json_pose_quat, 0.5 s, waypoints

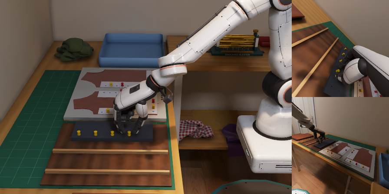R 619 106 44, 4 -12 -99, 100 0 4, 6, tips 21 47 176, 22 86 178, 9 62 106, -14 57 94, -30 55 84. Base. Camera 562 1293 785, 0 -89 -46, -100 0 1
{"arm": {"position": [0.619, 0.106, 0.044], "rotation": [0.058, 0.705, 0.706, -0.031], "gripper": 0.006, "thumb": [0.021, 0.047, 0.176], "index": [0.022, 0.086, 0.178], "middle": [0.009, 0.062, 0.106], "ring": [-0.014, 0.057, 0.094], "little": [-0.030, 0.055, 0.084]}, "base": [0.000, 0.000, 0.000]}

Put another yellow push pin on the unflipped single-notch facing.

{"arm": {"position": [0.619, 0.106, 0.045], "rotation": [0.058, 0.706, 0.706, -0.030], "gripper": 0.000, "thumb": [0.021, 0.051, 0.176], "index": [0.022, 0.082, 0.178], "ring": [-0.014, 0.057, 0.093]}}
